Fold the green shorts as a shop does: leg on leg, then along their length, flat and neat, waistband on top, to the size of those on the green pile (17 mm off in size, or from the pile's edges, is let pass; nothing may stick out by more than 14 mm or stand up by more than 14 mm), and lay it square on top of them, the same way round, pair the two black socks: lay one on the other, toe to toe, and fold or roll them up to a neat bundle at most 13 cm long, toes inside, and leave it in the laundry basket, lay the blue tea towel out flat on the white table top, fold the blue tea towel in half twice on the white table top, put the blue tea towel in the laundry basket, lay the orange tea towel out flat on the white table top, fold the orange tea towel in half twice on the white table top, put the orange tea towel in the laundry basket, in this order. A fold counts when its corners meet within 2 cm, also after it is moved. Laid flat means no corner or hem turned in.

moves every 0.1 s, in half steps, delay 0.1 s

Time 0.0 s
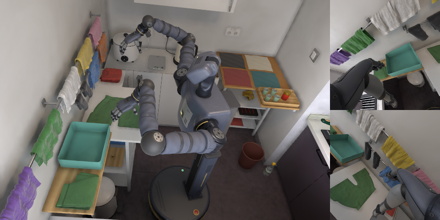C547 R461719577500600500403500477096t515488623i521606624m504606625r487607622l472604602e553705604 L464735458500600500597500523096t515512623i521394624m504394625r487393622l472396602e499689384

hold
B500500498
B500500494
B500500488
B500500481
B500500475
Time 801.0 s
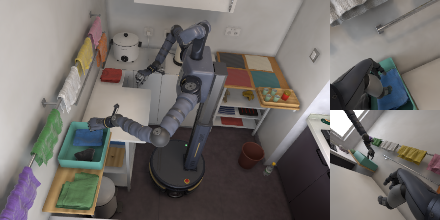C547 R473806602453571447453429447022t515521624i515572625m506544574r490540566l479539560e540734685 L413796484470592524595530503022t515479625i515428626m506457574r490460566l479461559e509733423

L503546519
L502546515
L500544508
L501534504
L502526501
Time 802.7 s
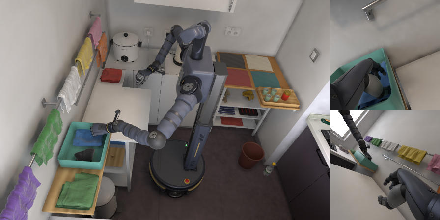C547 R473805602453571447453429447022t515521624i515572625m506544574r490540566l479539560e540734685 L413813488470592526595530505021t515478625i515428626m506457574r490460566l479461559e506744428

L500510500
L500500500
hold
Lt499503500
hold
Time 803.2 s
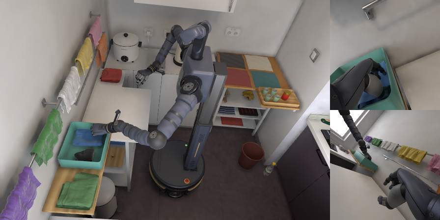C547 R473805602453571447453429447022t515521624i515572625m506544574r490540566l479539560e540734685 L413813488470592526595530505020t516477624i515428626m506457574r490460566l479461559e506744428

hold
Lt499502500
hold
L500502500t499503500
L500504500
L501504496
L500502492
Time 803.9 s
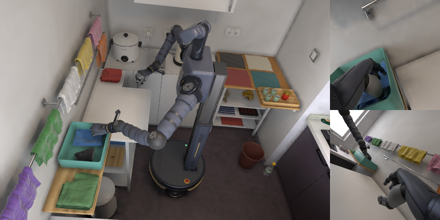C547 R473805602453571447453429447022t515521624i515572625m506544574r490540566l479539560e540734685 L413813488470592526595530505021t515478624i515428626m506457574r490460566l479461559e506745428

L501502490
L499502489
L499502489t498503501
L499502489
Lt498503501
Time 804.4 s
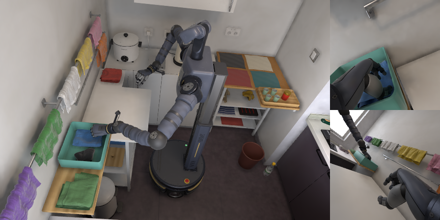C547 R473805602453571447453429447022t515521624i515572625m506544574r490540566l479539560e540734685 L413813487470592526595530505022t516479624i515428626m506457574r490460566l479461560e507744427

hold
L499504496
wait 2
Lt497503500
L501502498
L501492498
L499480498t497503500
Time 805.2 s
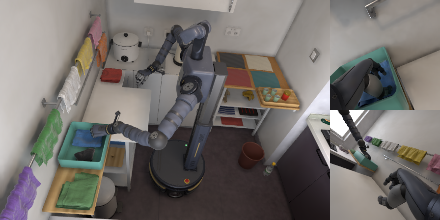C547 R473806602453571447453429447022t515521624i515572625m506544574r490540566l479539560e540734685 L414813486470592526595530505022t515479624i515428626m506457574r490460566l479461559e507744427

L499466498
L501456498498502499500t501499500
L499454496491504502500t502498500
L498460493487506503500
L495464488485508502500
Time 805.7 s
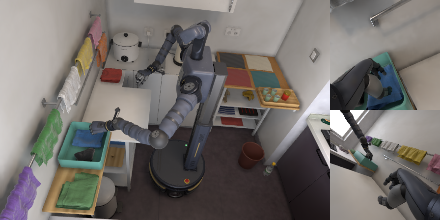C547 R473805602453571447453429447022t515521624i515572625m506544574r490540566l479539560e540734685 L413804485470593522595531502023t514480625i515428626m506457574r490460566l479461559e508739425

L494468484485510502500
L493470479485508502500
L496470478485508502500e502470494
L496468478482508503500e504468493
L496466476484508504500
